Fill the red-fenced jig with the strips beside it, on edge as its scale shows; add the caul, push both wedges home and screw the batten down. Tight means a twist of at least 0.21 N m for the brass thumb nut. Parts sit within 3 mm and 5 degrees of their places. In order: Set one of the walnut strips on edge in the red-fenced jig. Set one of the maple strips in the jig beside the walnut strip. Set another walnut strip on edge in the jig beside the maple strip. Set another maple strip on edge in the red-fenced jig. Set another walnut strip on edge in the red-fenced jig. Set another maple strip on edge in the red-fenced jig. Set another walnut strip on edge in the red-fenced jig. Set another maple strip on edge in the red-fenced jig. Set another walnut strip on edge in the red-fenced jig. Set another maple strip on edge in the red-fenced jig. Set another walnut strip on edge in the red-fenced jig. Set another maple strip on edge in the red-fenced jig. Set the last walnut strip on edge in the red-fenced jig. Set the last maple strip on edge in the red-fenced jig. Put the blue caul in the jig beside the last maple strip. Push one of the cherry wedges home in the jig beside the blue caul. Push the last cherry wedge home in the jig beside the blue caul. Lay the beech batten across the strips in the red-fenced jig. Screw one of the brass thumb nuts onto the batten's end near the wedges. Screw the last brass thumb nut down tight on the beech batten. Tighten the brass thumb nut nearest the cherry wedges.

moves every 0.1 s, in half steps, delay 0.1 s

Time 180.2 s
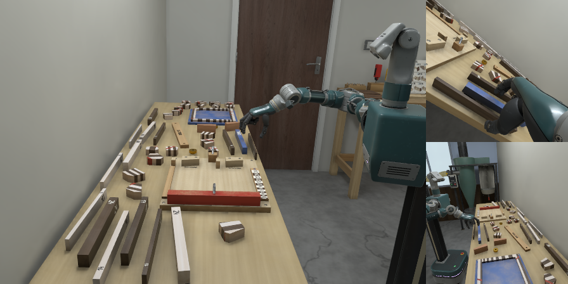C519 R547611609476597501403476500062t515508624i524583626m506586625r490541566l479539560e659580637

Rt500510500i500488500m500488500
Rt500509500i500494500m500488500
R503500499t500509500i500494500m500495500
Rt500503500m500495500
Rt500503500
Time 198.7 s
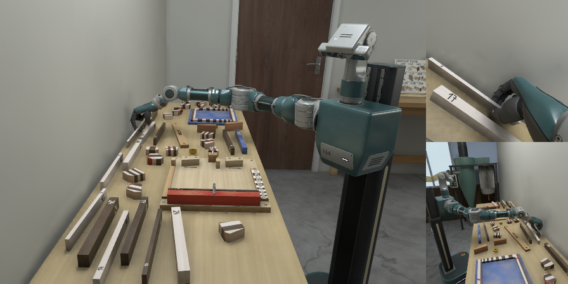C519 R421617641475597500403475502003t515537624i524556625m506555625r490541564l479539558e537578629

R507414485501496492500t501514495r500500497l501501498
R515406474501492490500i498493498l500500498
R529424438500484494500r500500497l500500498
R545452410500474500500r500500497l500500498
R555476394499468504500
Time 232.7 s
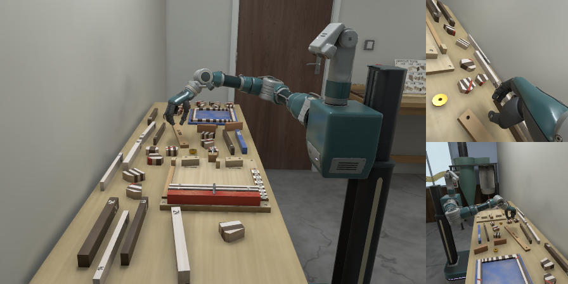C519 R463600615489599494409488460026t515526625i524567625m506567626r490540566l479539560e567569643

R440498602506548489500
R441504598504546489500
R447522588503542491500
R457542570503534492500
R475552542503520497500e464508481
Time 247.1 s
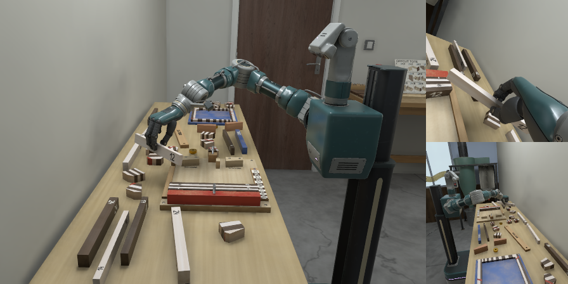C519 R463595514475594475437465431007t515537624i523560625m506559625r490543556l478542551e533551614

R602502461493446502500
R602502461493444502500
R602504461493444502500
R599510464491446501500e490570505
R585536468492454499500e488566498
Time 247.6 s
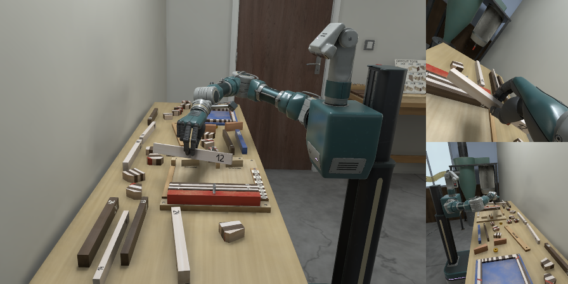C519 R491596504490591460479459411007t515537624i523560625m506559625r490543556l478542551e533566619

R563560475494464500500e487572494
R537562485498480499500
R515552492
R506532496500498500500
R503514499
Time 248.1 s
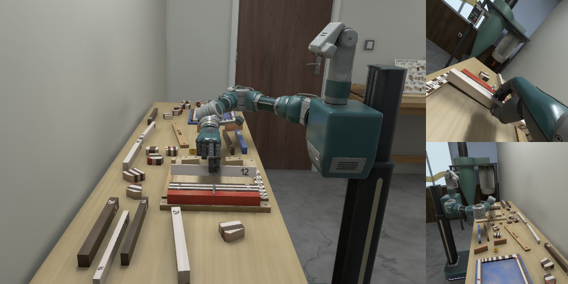C519 R502609500499590456499456410007t515537624i523560625m506559625r490543556l478542551e531577618

hold
R503500499
hold
hold
R503516492500496500500
R502532488502494501500
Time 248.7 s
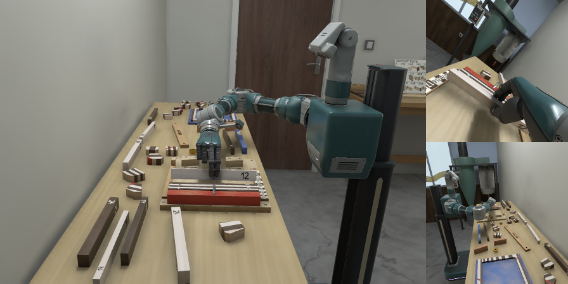C519 R503611500499590456499456410007t515537624i523560625m506559625r490543556l478542551e531579618

R501532490502496501500
R503520492
R502510494
hold
hold
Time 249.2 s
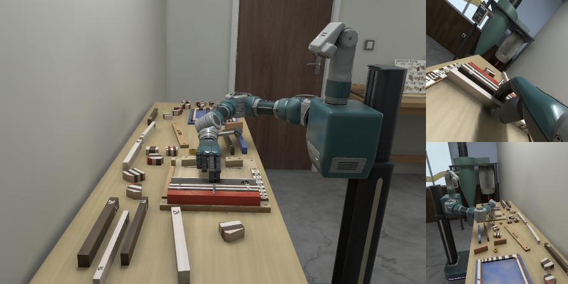C519 R503617498500590457502457410007t515537624i523560625m506559625r490543556l478542551e530583615

R503498499
Rt500510497i499496499m500495498
R502498501t500504499i500499499m500498499
Rt500499500i500501500m500501500
Rt500499500i500501500
Rt500499500i500502500m500502500
R502496501494500500500t500498500i500503500m500503500
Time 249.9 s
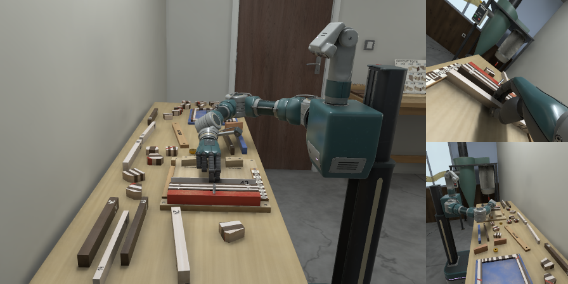C519 R503617499500590457502457410011t515534625i523561625m506560625r490543556l478542551e530583616

R502490501489500501500t500493500i500506500m500506500r500499501l500499501
R502490494487500500500t500488500i500511501m500510500r500499502l500500503
R501490484487500500500t500485500i500515501m500513500r500498506l500499504e501518498
R503492473i500510500r500499504l501498506e490508486
R503494467i500505500r500497504e484498480
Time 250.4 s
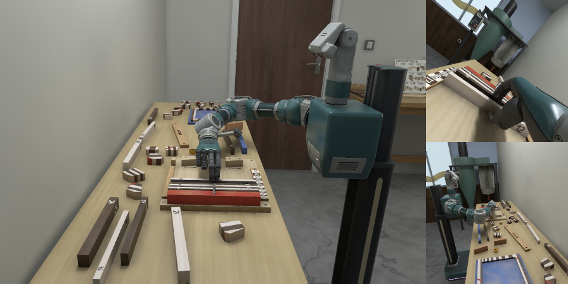C519 R502615497500586448502448415037t515521625i523575626m506573625r490541560l478541554e531587617

R502498469r500498503l501500502e484496480
R502498475i500499500r500499503l500500502e487494483
R503500480e490498486
R502500482r500500502e491496489
R502500488r500501502l501499501
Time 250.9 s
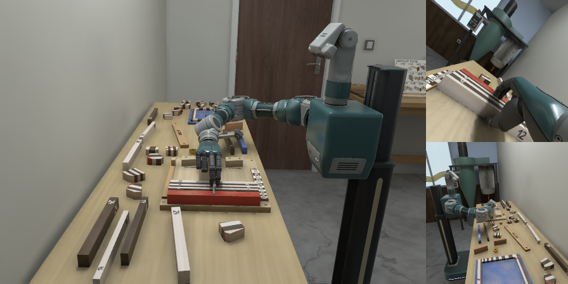C519 R503614489500586448502448415044t515517625i523576625m506576625r490539565l478540559e526585611

R501498492
Rt500501499
Rt500502499
Rt500503499
hold
R503498499t500501500i500497500m500497500
R503494505i500495500m500495500
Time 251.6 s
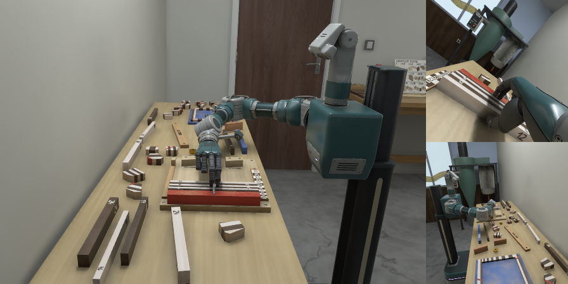C519 R502614489500586448502448414046t515515624i523576625m506576625r490540566l479539560e526585610

R502486511i500495500m500495500
R502470511512500502500i500495500m500495500
R504452514525502502500t500504500i500499500m500499500
R506444538532510500500t500510499i500497499m500497499r500500498l500501498
R509448573532518498500t500504500i500498500m500499500r499500500l500501500e541402541
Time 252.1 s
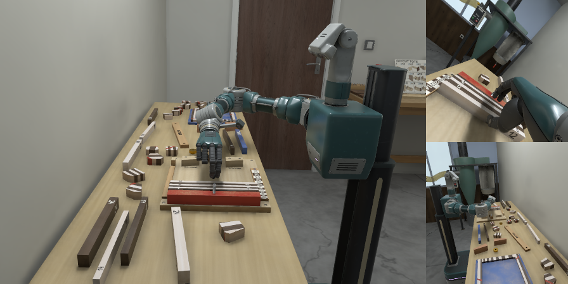C519 R503605495498592461499461408035t515520624i523570625m506570625r490540566l479539559e527571612

R513468604522522499500t500504500r500500501e567438569
R515488617513526500500t500500501i500501500r500500501l500500501e585480586
R514498621509528499500t500505499i500498499m500497499r500500499l500500499e594502585
R513500618507528498500t500501500i501500500m500499500r500500499l500499500e602508579
R511500616507526498500t500502500i500499500m500499500e603518569
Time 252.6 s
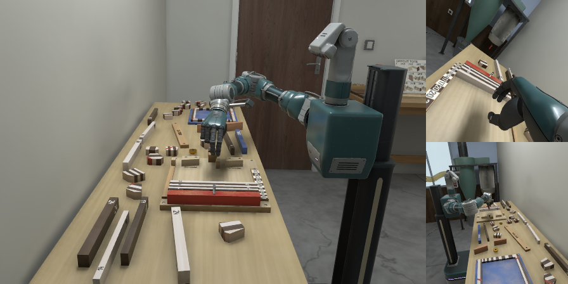C519 R506601527491596474475473407027t515525624i524567625m506567625r490540565l478539559e551563634

R513500610507524498500t500507499i500497500m500497499r500500499l501500499e600522555
R511498586505520497500t500501500i499500500m499500500r500500501l501500500
R508500558505514497500i500501500m500502500
R504500527
R502498507502502501500
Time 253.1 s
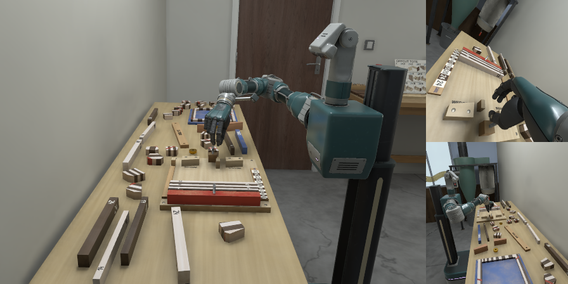C519 R508601548490597479461477411026t515526624i523568625m506568625r490540566l479539560e569568644

R501498498
hold
hold
hold
B500503500
B500512500
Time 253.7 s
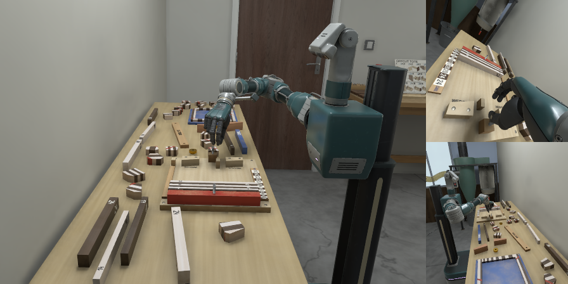C519 R508601548489597479460477411027t515526624i524568625m506569625r490540566l479539560e569568644

B500525499
B500537499
R503500492 B501548499
B501555499
B501561498
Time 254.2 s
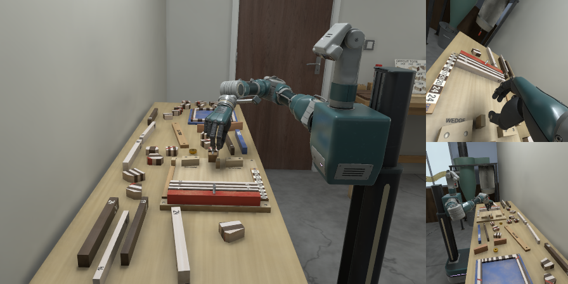C519 R508601533489597479460477411027t515526624i524568625m506569625r490540566l479539560e569567629

B500563498
B500563498
B501560499
B501555499
B501548499
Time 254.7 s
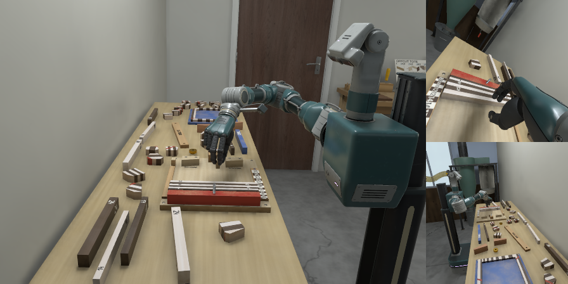C519 R507601496489597480460477412027t515526624i524568625m506569625r490540566l479539560e570568589

B500539499
B500527499
B500514499
hold
hold
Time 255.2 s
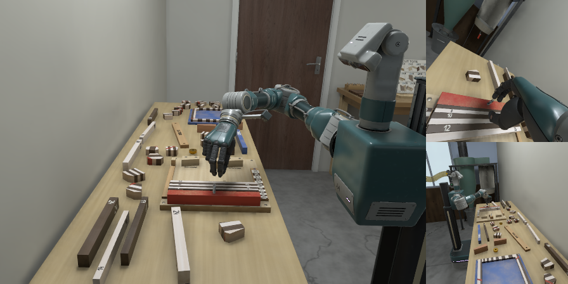C519 R507601481489597480459477412027t515526624i524568625m506569625r490540566l479539560e570568577

hold
hold
hold
hold
hold
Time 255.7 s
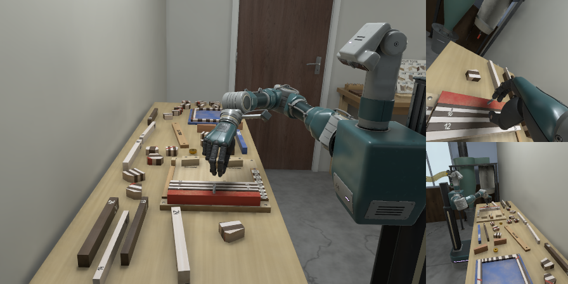C519 R507601482489597480459477412027t515526624i524568625m506569625r490540566l479539560e570568577

hold
R506498527502506501500
R509498560503514499500
R514498596503522497500
R515498617506528496500
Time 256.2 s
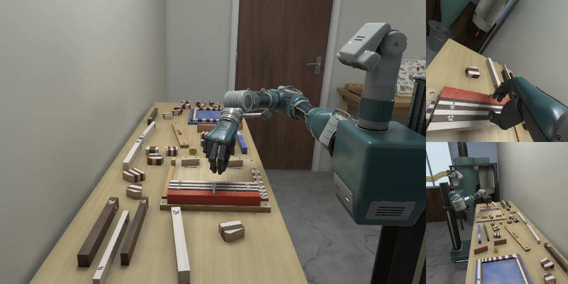C519 R508601488488597481455478414027t515526624i524568625m506569625r490540566l479539560e576570579

R516498626508530496500
R516498626508530496500
R516498626506530496500
R516498626506528496500e572534493
R516498626506528494500e559532493
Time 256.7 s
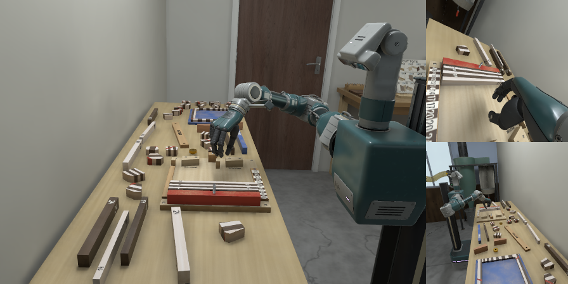C519 R512600523488599489432483429027t515526624i524568625m506569625r490540566l479539560e602579582

R514498627506530494500e545524492
R514498627504530493500e539518492
R514498627504530495500e528514493
R514496627504530495500
R516498628504530493500
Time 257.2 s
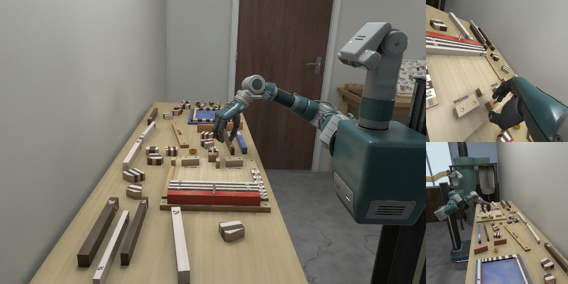C519 R516600558491599494414489450027t515526624i524568625m506569625r490540566l479539560e614586580

R514498627504530493500
R514498627504530493500
R514496627504530493500e486496504
R513500625504528495500e482496504
R510516613504526495500e482492504
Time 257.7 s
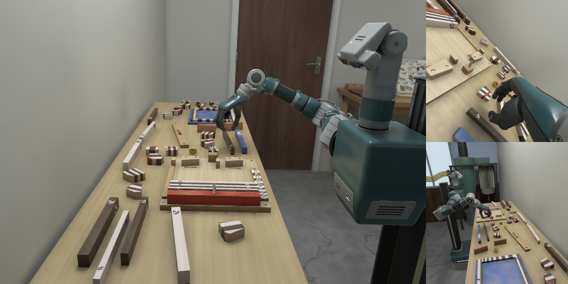C519 R521600597496600499402496478027t515526624i524568625m506569625r490540566l479539560e614585580

R510536596502522494500e484494503
R505548559503514497500
R501548523503506499500
R501532504
R501512498
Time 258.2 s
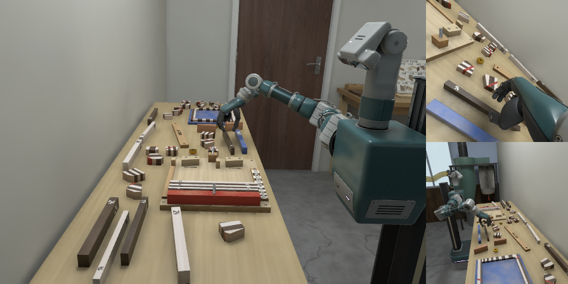C519 R522611615500600499400500492027t515526624i524568625m506569625r490540566l479539560e613584580

hold
R501500498
hold
hold
hold
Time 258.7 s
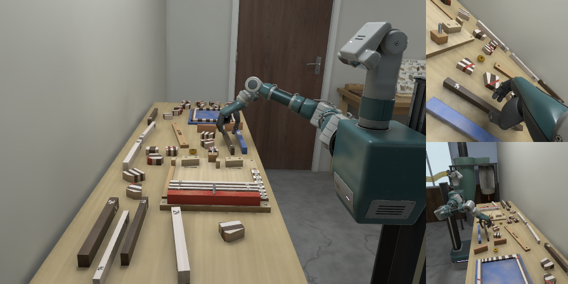C519 R522612616500600500400500492027t515526624i524568625m506569625r490540566l479539560e613584580

hold
R499498497
hold
hold
R501498498
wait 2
R502514494t500504500i500496500m500496500
R504528493
R504532495i500496500m500496500
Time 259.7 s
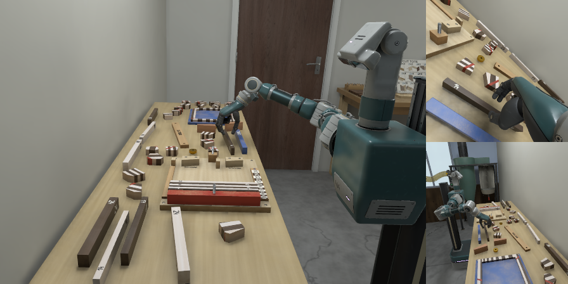C519 R522613615500600500400500492026t515527624i524567625m506568625r490540566l479539560e613584580

R503528499t500503500i500496500m500496500
R501518498i500496500m500496500
Rt500503500i500496500m500496500
R501500496t500503500i500496500m500496500
Ri500496500m500496500
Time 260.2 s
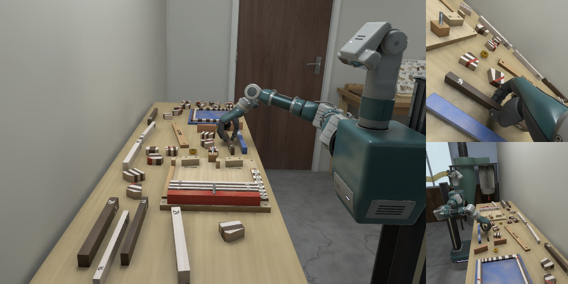C519 R522620615500600500400500492014t515532624i524560625m506561625r490540566l479539560e615585579

Rt500498500i500501500m500495500
Rt500502500i500499500m500499500
R501494498t501509498i499497499m500498499r500500498l500500498
R501486498t501515496i499494498m500497498r500500497l500500497
R501462498i499494498m499495497r500500497l501500497
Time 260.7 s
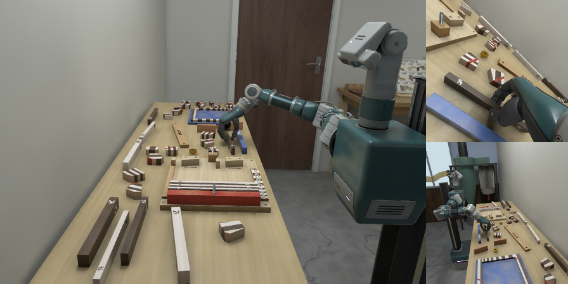C519 R522619615500600500400500492011t515532624i524559625m506558626r490540566l479539559e615585579

R499436496499500502500t501514496i499492498m499493497r500500497l501501497
R497412484499496502500t501513496r500500497
R496406467499488502500r500500497l500500498
R492426430500474506500r500500497l500500498
R485454396498462512500e496510501
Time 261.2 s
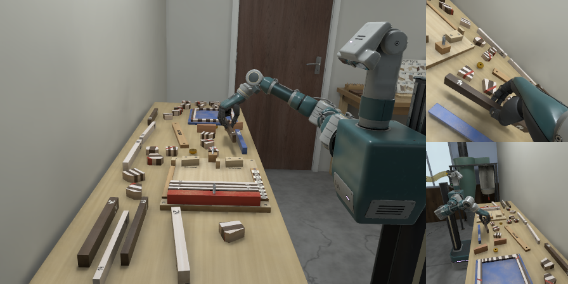C519 R522602612498600499401498488009t515534624i524558626m506558625r490540561l479540555e612583580

R482480378496454513500r500501497l500501498
R480494371494452513500
R479500368492450512500
R479502368492450512500r500501499l500501499
R479502368490450511500
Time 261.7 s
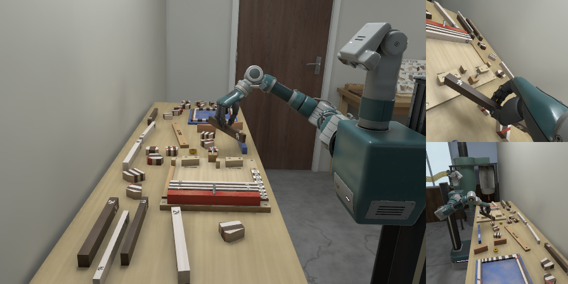C519 R516596576487599492418485445009t515534624i524558626m506558625r490541557l479541552e611584580

R479502368489450509500
R477502370487450508500r499501499l500501499
R477504370487450508500
R477502368485450508500
R477502368485450508500
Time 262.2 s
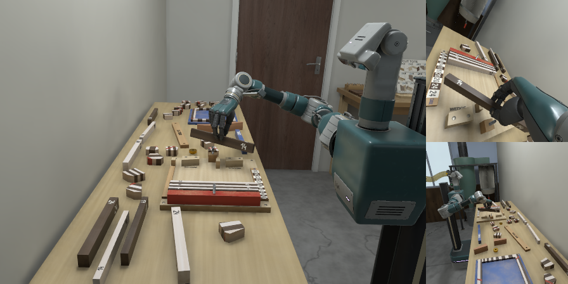C519 R510596544486597478448474418009t515534624i524558626m506558625r490542556l478542551e603580582

R477502370485450506500
R478508372484452503500
R479530387487458502500e412472485
R484552410489466501500e425482485
R492556449493480502500e455496489
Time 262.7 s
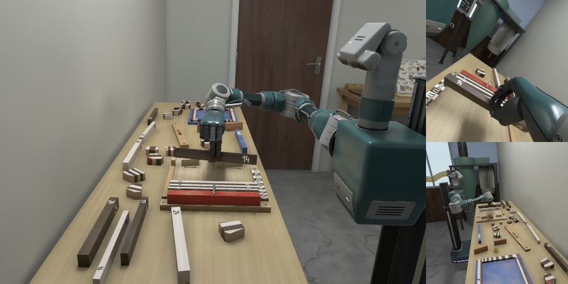C519 R504599510497592462490462408009t515534624i524558626m506558625r490542556l478542551e579572580

R498554480e486508497
R503532497e498506499
R503512497
R501502496500500500500
hold
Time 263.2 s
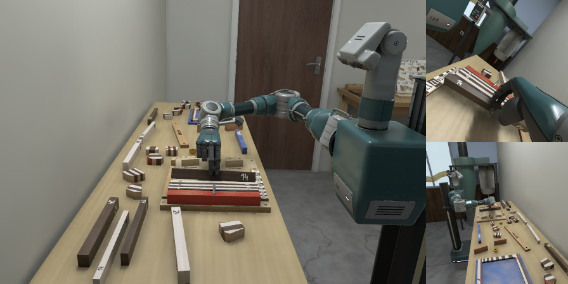C519 R503610503500591459498459409009t515534624i524558626m506558625r490542556l478542551e573572578

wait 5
R503500499
hold
hold
R503498499
hold
R503502492
R499512483499498496500
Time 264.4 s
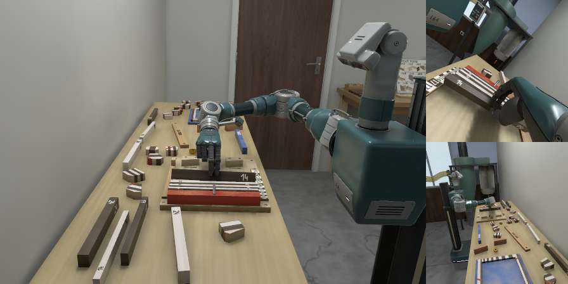C519 R503610503500591459498459409009t515534624i524558626m506558625r490542556l478542551e573572578

R498518480500496494500
R501518485
R503510492
Ri498492497r500501500
hold
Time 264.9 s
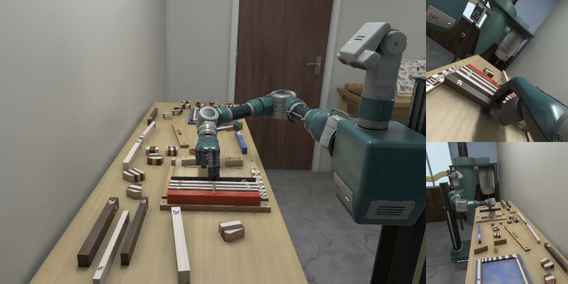C519 R503614500503591459499459409009t515534624i524558626m506558625r490542556l478542551e570573577

hold
R503500499t501507498i500496498m500497498
R502500501t501500500i501500500m500501500r500499500
Rt500499500i500501500
Rt500499500i500502500m500502500
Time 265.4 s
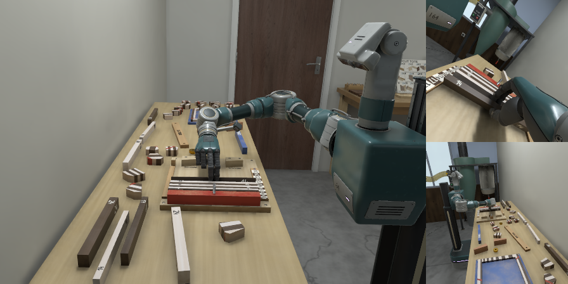C519 R503614500503591459499459409011t515532624i524559626m506559625r490542556l478542551e570573577

R502494501494500500500t500498500i500502500m500502500
R501490503487500500500t500498500i500503500m500503500
R501494496485502501500t500492500i500509500m500508500r500500503l500498503
R501500485487502502500t500487500i500514500m500513500r500499503l500499503
R502504475492500499500t500488500i500513500m500513500r500499507l501497504
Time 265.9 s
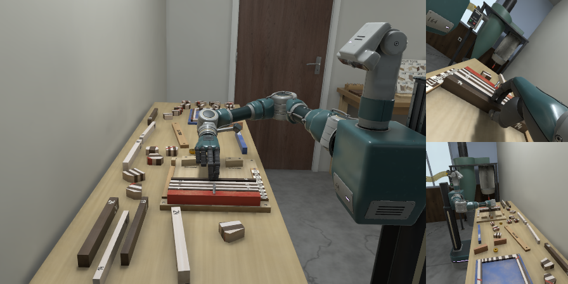C519 R503613500502587451498451413024t515527624i524566626m506566625r490542558l478541552e571574578

R503504467t500493500l501499505
R502502469l500500503
R503500478r500500502l500500503
R501498484r500500502
R502498488
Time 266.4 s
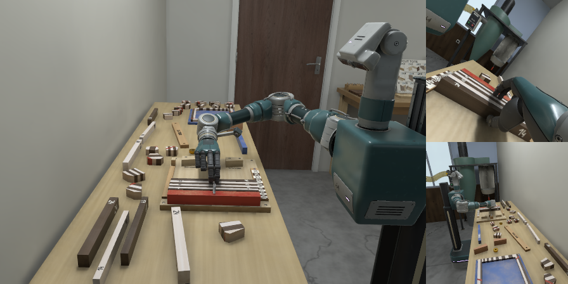C519 R503614493503586449498449414044t515517625i524576626m506576625r490541564l478540558e568575577

Rr500500502l501500501
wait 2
Rt500502500
Re501512503
R501500496e501520503
hold
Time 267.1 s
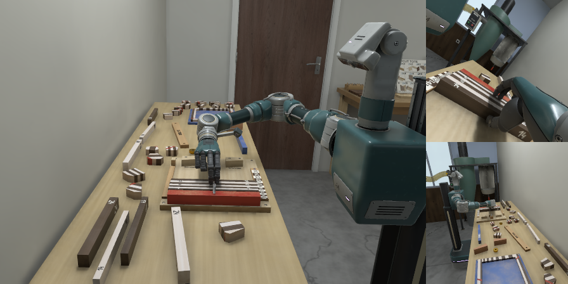C519 R503614492503586449498449414045t515516625i524576626m506577625r490541566l479539559e568575577

Rt500503499
hold
Rt500504499
hold
hold
Rt500504500
R503498497499500502500
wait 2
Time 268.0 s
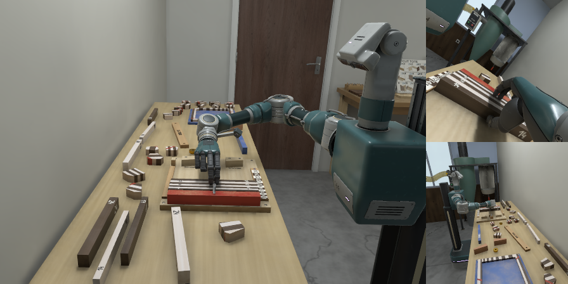C519 R503614492502586449499449414045t515516624i524576626m506577625r490541566l479539559e568577577

Rt501505500
hold
R501498498t500502500i500497500m500497500
R501492503t500501500i500494500m500495500
R501484504502500501500m500495500
R498468499513502500500t501500500i500495500m500495500
R493452489525506500500t500505499i500498499m500499499r500500499
